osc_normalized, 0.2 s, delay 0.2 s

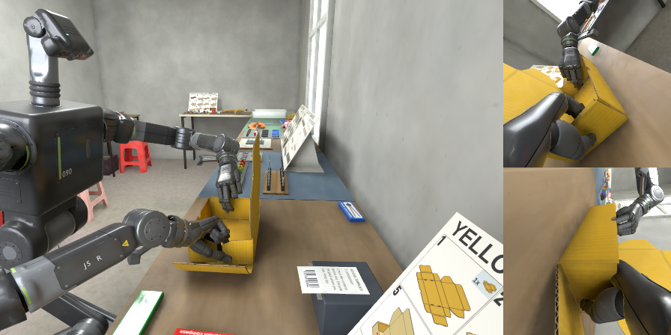R 528 -124 22, 73 5 -68, 4 99 12, 0, tips 12 41 123, 22 52 126, 6 53 124, -10 43 56, -22 42 51. L 503 111 43, 26 -21 -94, 4 98 -21, 4, tips 15 -37 123, 24 -56 124, 8 -56 123, -10 -43 56, -22 -42 51. Base. Camera 631 -732 421, -7 96 -28, 100 7 0

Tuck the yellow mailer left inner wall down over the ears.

[-0.004, 0.002, 0.003, 0.000, 0.000, 0.000, 0.99, 0.000, 0.000, 0.000, 0.000, 0.000, 0.000, 0.000, 0.000, 0.000, 0.000, 0.000, 0.000, 0.000, 0.000, 0.000, -0.004, -0.006, -0.046, 0.000, 0.000, 0.000, 0.99, -0.004, 0.035, 0.014, 0.003, -0.020, 0.007, 0.006, -0.019, 0.013, 0.000, 0.000, 0.000, 0.000, 0.000, 0.000, 0.000, 0.000, 0.000]
